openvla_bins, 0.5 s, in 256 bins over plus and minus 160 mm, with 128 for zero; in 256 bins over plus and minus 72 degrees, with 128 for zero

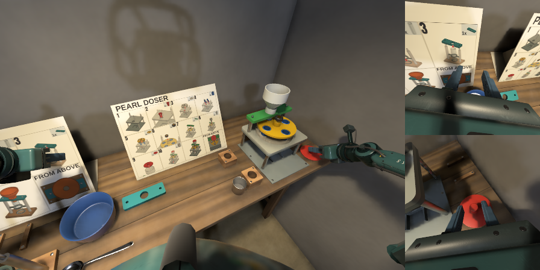R 501 60 725, -13 -1 99, 99 -11 13, 41. L -425 64 460, -11 6 99, 99 -10 12, 44. Base. Camera 578, 0 -74 -67

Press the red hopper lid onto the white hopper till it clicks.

126 134 143 128 128 127 83 128 128 128 128 128 128 103 128 128 128
